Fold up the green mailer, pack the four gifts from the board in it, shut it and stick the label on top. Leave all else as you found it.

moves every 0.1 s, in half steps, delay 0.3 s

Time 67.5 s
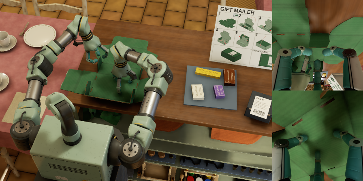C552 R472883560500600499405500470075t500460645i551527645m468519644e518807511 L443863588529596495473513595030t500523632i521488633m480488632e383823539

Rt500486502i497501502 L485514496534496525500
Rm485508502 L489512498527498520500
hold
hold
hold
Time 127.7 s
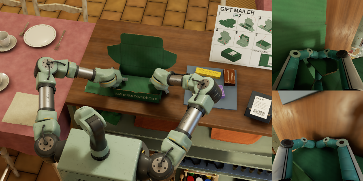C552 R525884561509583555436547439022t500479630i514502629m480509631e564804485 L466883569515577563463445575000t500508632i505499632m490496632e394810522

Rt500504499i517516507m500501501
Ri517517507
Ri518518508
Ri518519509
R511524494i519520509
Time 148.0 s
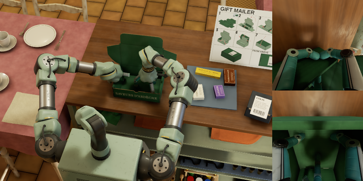C552 R505883552499600500435499424080t500452647i540525646m458524646e541803496 L466879573514579559463449577015t500513626i507500625m477488634e395804521

Ri490499502 Lt500491497i486506490m518510488
hold
Rm506500501
Lt500492495i485507488m519510486
R498500501500500500500t500499500i491500501 L498500501500500500500m519510485
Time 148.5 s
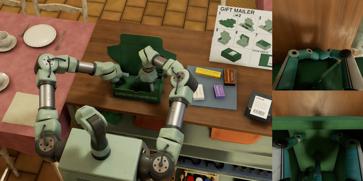C552 R505883552499600500435499424080t500452647i540524646m458524647e541803496 L466879573513579559463449577007t500511628i505499627m484491630e395804521

hold
Ri492500501
L497500500t500493494
Rt500501500i498499500 Li486506487
Ri500499500m501499500 Lt500495496i488504490m515508489
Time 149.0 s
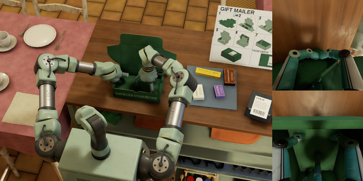C552 R505883553499600498435498424077t500451647i536525647m461525647e541803496 L466879573513579559463448577006t500510628i505499628m484492631e395804521

R501510494i502500500m500499500 L498500497t500499499i493501495m510505493
R504528492503498498500i504500500m499500500 L494500495497500500500t500503501i498498499m505502497
R504542489505498496500i505500500 L492502493t500506503i503494502m500499500
R504544489i506500500m498500500
R506542491i508501502m498500501 L495502496t500499499i497499498m507503495
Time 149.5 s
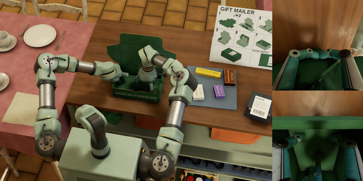C552 R505883553499600499435499424074t500452647i534524647m462524647e541803496 L465879573513579559463448577007t500511629i505500628m484492631e395804521

Ri510501502m498501501 Lt500491494i488507490m516508488
Rt500501500i512502503m497502502 Lt500487491i484510485m522511483
Ri513502503 Lt500490494i486507488m521510484
Ri515502503m496502502 Lt500493497i488505492m518508488
Ri516502503 Lt500497499i493503496m514506492
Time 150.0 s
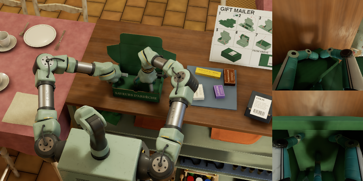C552 R505883552499600502436501424074t500452646i534523644m461523645e542803496 L465879572514580559463449578007t500511628i504499627m482492631e395804521

Ri518502503m495502502 Lt500501502i497500500m509503496
Ri519503504 Lt500505503i502497503m503500499
Ri521503504m494502503
Ri522503504m493503503 Lt500502501i500498501m505501498
Ri524504503 Lt500493496i492504493m514506491
Rt500501500i525504503m491503502 Lt500487491i485509485m521511484
Ri526504502m490504502 L498508501t500487492i484509485m522511483
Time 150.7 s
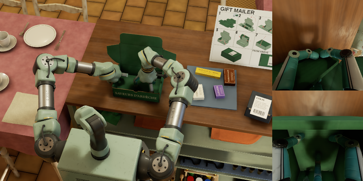C552 R504883552499600501435500424074t500452647i535523645m462523646e542803496 L465879572514580559463449578012t500515631i505497630m482491633e395804521

Ri528505502 L498518501t500492495i487506489m519510487
Ri529505502m489504502 L498528501t500496498i491504494m515507492
Ri530505502m488505502 L500538503t500500501i496501499m509504496
Ri530505501m488505502 L500544503t500504502i501497502m504500499
Rt500499500i530506501m487506502 L500548503t500503502
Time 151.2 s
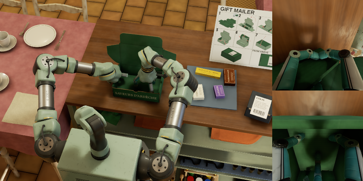C552 R504883552499600501435500424073t500452647i536522645m462522646e542803496 L465880572514579559463449577006t500511629i504499629m482493631e395805521

Ri530506500 L500548503m504499500
Ri530507500m486507501 L498542504t500496498i494500496m510503496
Ri530507500 L496528505t500490493i486505489m517508489
Rm486508501 L495510506t500486490i481507484m521510484
Ri529508500m485508501 L493494508t500488492
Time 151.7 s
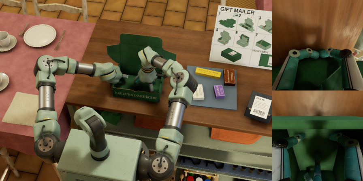C552 R504883552499600501435500424076t500452647i539522646m461522647e541804496 L465882572514582555462453580008t500513631i506500630m484493631e396807521

L493480508t500487492i481507484e489486496
L493476508m520510484e489484496
Rm484506501 Li481508483m520512483
Rm485506501
Lm519515481
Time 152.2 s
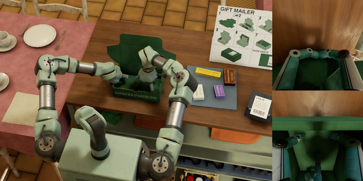C552 R505883553499600500435499424080t500452646i542524646m460525646e541803496 L465882572513582556463451579005t500509630i505499630m486491632e396805521

hold
Ri524506500m487504501 Lm519514482
Rt500502500i506502501m497500500
Rt500507499i493497500m507495499
Rt500512498i484493498m515491498
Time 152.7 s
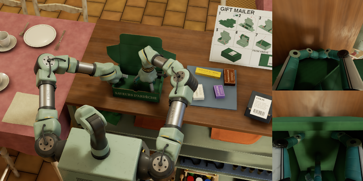C552 R505883553499600500435499424084t500452647i545524646m456526647e541803496 L465881572513581558463450578005t500508630i505499631m486489633e396805521

Rt500515498i480490498m520489498
Rt500510499i482491499m519490498
Rt500500501i487495501m513494500
Rt500495501i491496501m504499501
R503538498502500499500t500493502i494497502m497502502
Rt500492502i495498502m496503502
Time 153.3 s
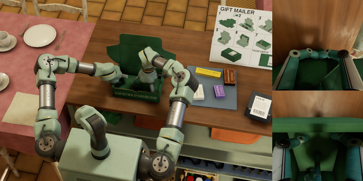C552 R505883552500600500436500423066t500463644i542523644m466519644e542803496 L465881572513580558463450578005t500508630i505499631m487489633e396805521

Ri496499502m495504502
Rt500491502i497500502m494504502 L495492504
Ri498500502m493504502 L495502504
Rt500490502 L495512504
Rm493505503 L495522504
Ri499500503 L494532505
L494542505
Rm493505502 L494548505
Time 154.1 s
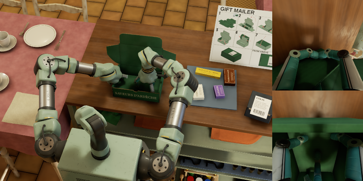C552 R505883552500600501436501423066t500462645i541523644m467519644e541803496 L465881572513580559463449578005t500509630i505499630m487489633e395806521

L492548506
hold
hold
hold
L492546509m520511484
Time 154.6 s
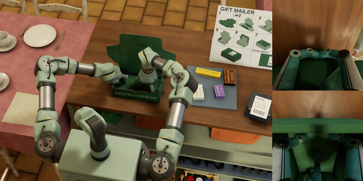C552 R505883551500600501436501423069t500458646i540523644m466518644e541804496 L465882572514581556462452579006t500510630i505501630m486492631e396807521

L489548508t500490494i484505487m517509488
Lt500492495i486504489m514508490
Lt500493496i488503491m513507492
L490548510t500494496i489502492m512506492
Lt500495497i490501493m511505493
Li490501494m510505494
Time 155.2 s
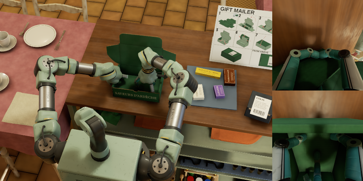C552 R505883551500600501436501423069t500458646i540523644m466518644e541804496 L465882572514582556462453579006t500511630i505501630m486493631e395807521

Lt500495498i491501495m509504495
Li491500495
Lt500496498
hold
Li492500495m509503496
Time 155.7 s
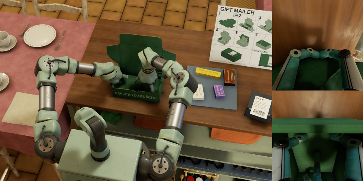C552 R505883551500600501436501423069t500458646i540523644m466518644e541804496 L465883571513583555462453580006t500511630i505502630m485493631e396807521

Lt500498499i496500498m505502498
Lt500499500i499500500m501500500
Lt500501500i501499500m499499500
Lt500502500i502498500m497498500
Lt500503500i503498500m497498500
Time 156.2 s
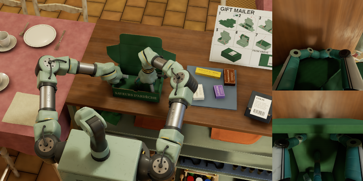C552 R505883551500600501436501423069t500458646i540523644m466518644e541804496 L465883571512582555461453579007t500512630i506502630m485494630e397807521

Lt500508501i511492501m493495501
Lt500516501i520485501m490493501
Lt500517502i521484501m493495502
L483536510t500507501i514488501m498498501
Lt500499501i512488504
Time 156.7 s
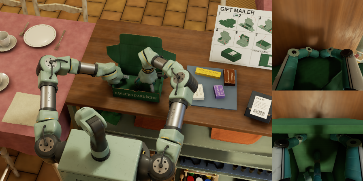C552 R505883552500600501436501423069t500458646i540523644m466518644e541804496 L466884571511583554462453580016t500517631i511499631m482491631e398807522

Li511488506m501500500
Lt500498500i512487507
Li512486507
Li513485507
L485530506i513484507
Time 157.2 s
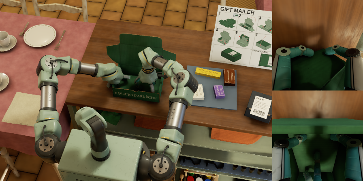C552 R505883552500600501436501423069t500458646i540523644m465519644e541804496 L466883572511582556462451579036t500528633i521492628m476486632e398807522

L489510506i514483508
L491492502499502496500i514482507e486488495
L491476492487502500500i515483507e490474493
L491464482475502504500e496462491
L494454472466500505500i508492502
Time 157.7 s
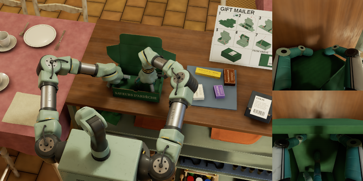C552 R505883552500600501436501423069t500458646i540523644m465519644e541803496 L466883572511582557463450578037t500528633i522489631m476486632e398807522

L496448471462500509500i497504498
L497448470457500510500i491511496
L500446473456500508500i490511496
L501446474455500507500i493507497
L494446475456502505500
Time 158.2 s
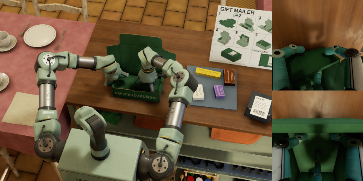C552 R505883552501600500435501424070t500458645i541524645m467520644e541803496 L464876568508590542464463586050t500528633i534474637m476486632e398800520

L481446474457504503500
L456446471463510498500i499501500
L424448469471516492500i500501500
L418460474480516490500
L441476485488512491500
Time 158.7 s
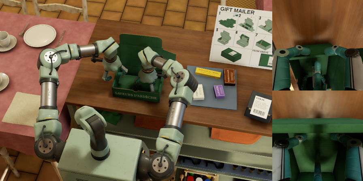C552 R505883552501600500435501424070t500458645i541524644m466520644e541803496 L461865561503599510466492594040t500528633i524485633m476486632e401793518

hold
hold
hold
hold
hold
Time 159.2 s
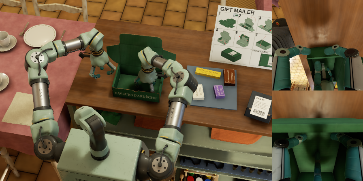C552 R505883552501600500435501424070t500458645i541523645m467519644e541803496 L450858556509600498474504597040t500528633i524486633m476486632e389791516

R499540496 L498500501 B501499500
R497540492 L497500500 B502498501
R494540492 L495500496 B503496501
R492540489 L492502493 B505495501
R488540487501500502500 L488500491 B506493501
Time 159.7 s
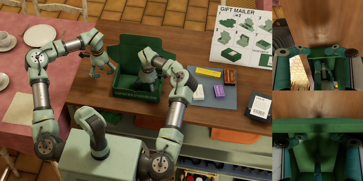C552 R505883552501600500435501424070t500458645i541523645m467519644e542803496 L450858556509600498474504597040t500528633i524486633m476486632e389791516

R485540484 L486500491 B507492502
R484540482 L483500488 B508491502
R482540479 L481500484 B510490502
R479540478 L477500482500502500500 B510489502
R478540477501500502500 L475500484 B511488503
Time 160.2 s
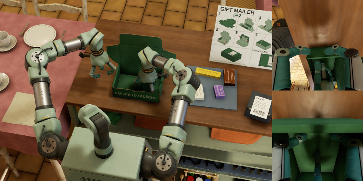C552 R505883552501600500435501424070t500458645i541524644m466520644e544803498 L450858557509600498474504596040t500528633i524486633m476486632e389791517

R478540477 L476500481 B511488503
R475540476 L474500482 B512487503
R475540476503500500500 L474502482498502501500 B512487503
R475540476 L474500482 B512488503
R478540477501500502500 L474500482 B511488503
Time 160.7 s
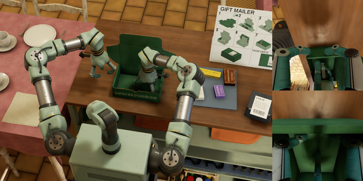C552 R506883552501600500436501424070t500459645i541525644m466521644e549801503 L450858557509600499474504596040t500528633i524486633m476486632e389791518

R476540478 L474500482 B510488503
R479540478501500502500 L476500481 B510489503
R480540480 L480498483500502500500 B509490502
R481540482 L480500487 B508491502
R485540484503500500500 L482500489 B507492502
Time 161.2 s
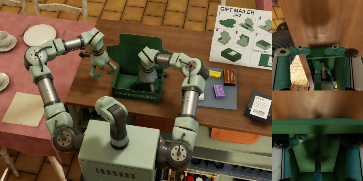C552 R506883552501600500436501424070t500459645i541525644m466521644e555800509 L450858557509600498473504596040t500528633i524486633m476486632e389791518

R489540486 L487498490 B506494502
R492540489 L488500491 B505495501
R494540492 B504496501
L495500496
R500540497
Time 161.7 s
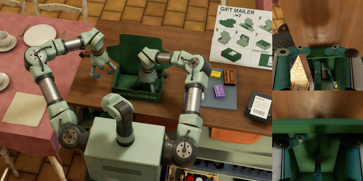C552 R505883552501600500435501424070t500458645i541524644m466520644e557799512 L450858557509600498474504596040t500528633i524486633m476486632e388791518

hold
hold
hold
hold
R501500502500500500500 Lt500501501i501499501m498499502
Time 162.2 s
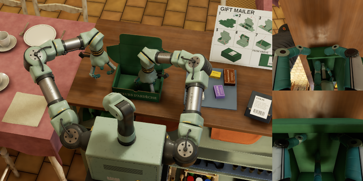C552 R505883552501600500435501424070t500458645i541524644m467520644e557799513 L450858557509600498474504596040t500528633i524486633m476486632e388791518

Lt500511508i510494509m489494509
Lt500528514i527484515m473484515
Lt500545513i535480513m465480513
Lt500537506i531482505m469482505
Lt500525499i521488499m479488499
Ri499499500m496502501 Li512493498m488493498
hold
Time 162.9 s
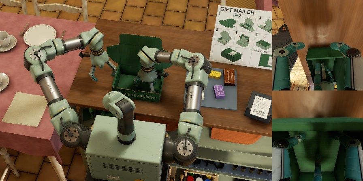C552 R505883553501600499435500424076t500453647i542525647m464522645e557798513 L450859557509600498474504596112t500565649i555468649m445469649e387790518

hold
R502510499t500499500m496502501 L474500535501506494500
R500516497m495502501 L447502573502514489500
R500524497m494503501 L423504603501518484500
R500528497 L417506615500522483500
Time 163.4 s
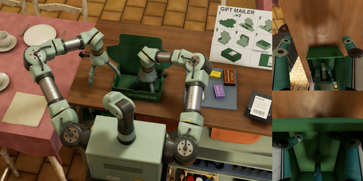C552 R505883552501600500435500424077t500453647i542524646m462522646e558798513 L450858557509600498474504596142t500582647i571459647m429459647e387791518

Rm493504502 L423506618502522483500
R503528498i499500502m492505502 L436506618504522485500
Rm491505502 L464508612503522488500
Rm490505502 L491508604504520492500
Rt500499500m489506502 L523508590505518494500
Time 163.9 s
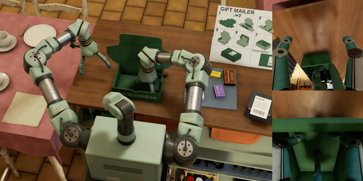C552 R505883552500600500435500424077t500452646i542524645m462522645e558799513 L435859578520598496487506599142t500582647i571459647m429459647e388798521

L547508572506516495500
Ri499500503m488506503 L556508541505512496500
Rm487507503 L552508503
Rt500498501i499500503m486507503 L534504472501498502500
Rm486507502 L511500452501490502500
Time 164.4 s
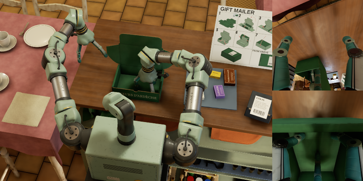C552 R505883552500600500435500424077t500453646i542524646m462522645e558799513 L436861597525597495501505600142t500582647i571459647m429459647e409805532

Rt500501500m485507502 L495496444501484502500
Rt500501500i500499502 L488494441501478502500
Rm484508502 L491492442500474503500
Rm484509501 L494488442500470503500
Rm483509501 L500484440500468503500m500496499
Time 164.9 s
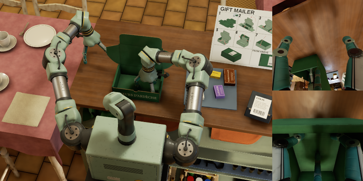C552 R505883552500600499435499424078t500452647i541524647m461522646e558799513 L441862591525597497497503600142t500582647i571459647m429460647e398801527

Rm482509501 L506482435500464503500m499494498
Rm482509501 L516482435501462502500m498492498
Ri501499502m482509501 L525482434501458502500m496491497e470476473
L537486440501454502500m496490497
Rm482509501 L548490444501452502500m495490496
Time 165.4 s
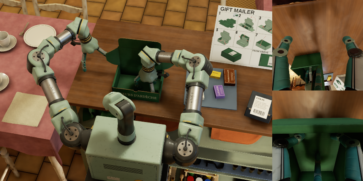C552 R505883552500600499435499424078t500452647i541524647m460523646e558799513 L440860579522597504474502596142t500582647i571459647m432465648e385797519

Ri501499501 L555496453503452500500m493490496
Rm483509500 L561498464504452499500m492491496
L562500476503452498500m492493496
Rm483509500 L564500485503452498500
R500530497 L562502496505452496500m494496496
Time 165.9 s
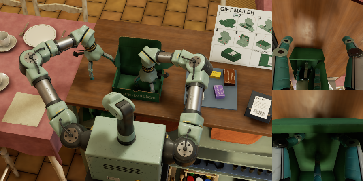C552 R505883552499600499435499424080t500452647i541524647m459524647e558799513 L446858569518598512446500584142t500582647i571459647m432459648e383794516

Rm487508501 L561502504505452496500
Rm488507501 L546502508505460496500m495498497
Rt500499500m489506501 L528502507m495499498
Ri501499502m490506501 L500500503500500500500m496501499
Rm491505501 L474498499498522501500m496502499
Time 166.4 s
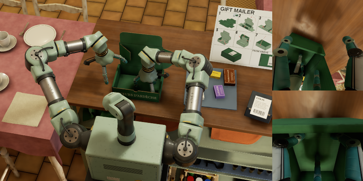C552 R505883552500600500435499424083t500452647i541524646m454526647e558799513 L459858566514597521421499561142t500582647i571459647m429454646e390792520

Rm492505501 L455496497495538504500m497503499
L444496499495546504500m498504500
Rm493504501 L436496505494548502500m499504501
Rm494504501 L432498513494548502500m500503501
Rm495504501 L422498523496546501500m501502501
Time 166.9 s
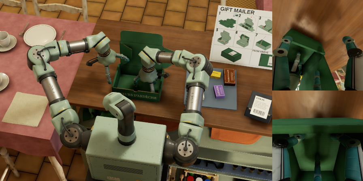C552 R505883552499600500435499424083t500452647i542524646m454526647e558799513 L459858566515597521421499561142t500582647i571459647m426455644e390792520

Rm495503501 L415498534496544501500m502501501
Rm496503501 L427498533497534500500m503500501
Rm497503501 L452500523498520501500
hold
Rm498502501
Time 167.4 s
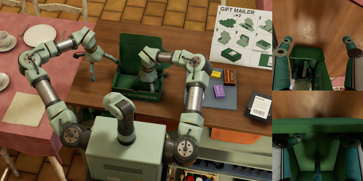C552 R505883552499600500435499424083t500452647i542524646m455526647e558799513 L442857570519597511448501586142t500582647i571459647m426459646e380795515

hold
Ri500500502m499502501
hold
Rm500501501
Ri499500502 L504496499
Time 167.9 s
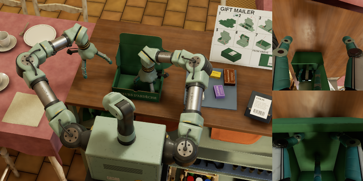C552 R505883552499600499435499424083t500452647i542524646m455525647e558799513 L438858572520598509453501588142t500582647i571459647m428459646e379796515

Rm501501502
Rm502501502
Ri499501502m502500502
Rt500501500i498501502
Rm503500501
hold
R504522495i497501502m504500501 L503498490500498503500t500495500i495503500m505502500
R504490495m504499501 L509494458493492510500t500488500i489506500m511506500e506476495
R504452492m505499501 L517490422487486520500t500489500i490506500m511506500
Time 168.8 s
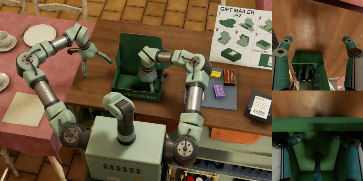C552 R505883553499600499435499424083t500452647i543524647m456525647e558799513 L438857572520598510453501588142t500582647i571459647m428459646e379795515

R503414490 L526484395485482526500t500491500i491505500m510506500
R506386488i500500499m502499500 L537482387486478528500t500494500i491505500m510506500
R524390479m499500499 L563486405488476521500t500495500i491505500m509505500
R551408471 L591492431491476514500t500495500i497502500m504502500
R588438464498498501500i501500499 L616498458493476508500t500493500i497502500m503501500
